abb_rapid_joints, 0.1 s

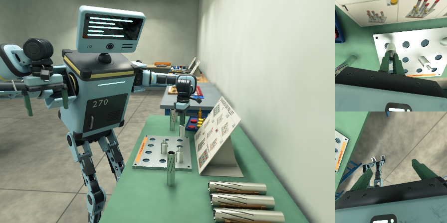R joints 144 80 -86 121 -67 114 -133, 346 -392 316, 0 1 -100, -1 -100 -1, 110. L joints 107 49 -81 110 87 -96 81, 470 235 133, -1 1 -100, 35 -94 -1, 11. Torso joints 427. Base. Camera 1167 -651 542, -64 71 -29, 73 68 2
T_ROB_R: MoveAbsJ [143.5,79.6,-86.4,120.8,-67.3,113.9,-133.0], vmax, fine, tool0;
T_ROB_R: g_MoveTo 110.0;
T_ROB_L: MoveAbsJ [107.1,49.2,-80.7,110.2,87.2,-96.0,81.0], vmax, fine, tool0;
T_ROB_L: g_MoveTo 11.3;
Set_torso [427.5];
Set_base [0.0,0.0,0.0];

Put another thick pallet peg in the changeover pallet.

T_ROB_R: MoveAbsJ [143.6,79.6,-86.3,120.8,-67.2,113.9,-132.9], vmax, fine, tool0;
T_ROB_L: MoveAbsJ [106.7,42.1,-81.8,105.2,85.0,-94.9,83.0], vmax, fine, tool0;
T_ROB_L: g_MoveTo 0.3;
Set_base [0.0,-0.1,0.0];
